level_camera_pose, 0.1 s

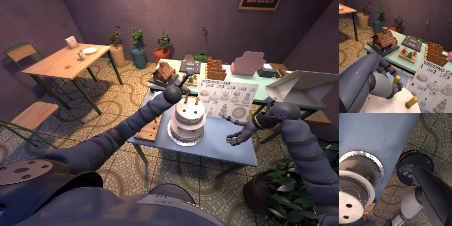R 272 480 288, -80 48 36, 40 88 -27, 96, tips 15 -28 114, 21 121 114, 4 122 116, -13 122 112, -29 118 91. L 100 415 494, 67 65 37, 48 0 -88, 3, tips 16 -35 124, 16 -61 125, 6 -44 64, -10 -42 57, -22 -41 52. Base. Head 13 52. Camera 785, 0 78 62, 100 0 0
R568620322420548536540588473096t500500500i500500500m500500500r500500500l500500500 L525604374567565537548500412003t500500500i500500500m500500500r500500500l500500500 B500500500 E500500

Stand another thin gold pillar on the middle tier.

Ri500499500 L525605373567565537548500412000t501494498i501506498
